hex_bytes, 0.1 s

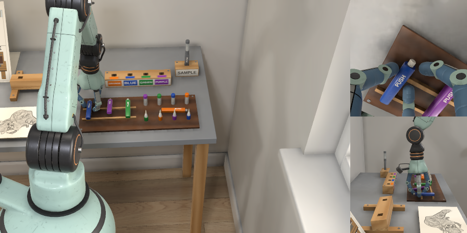R -283 1187 1266, -7 99 -8, 99 8 7, 34, tips 0 -24 147, 22 13 146, -22 13 146. Base. Camera 2015, 1 70 71, 100 -1 0

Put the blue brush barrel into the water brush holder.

800800800800800800D0580081B8007F27F980180E7F9801800800800
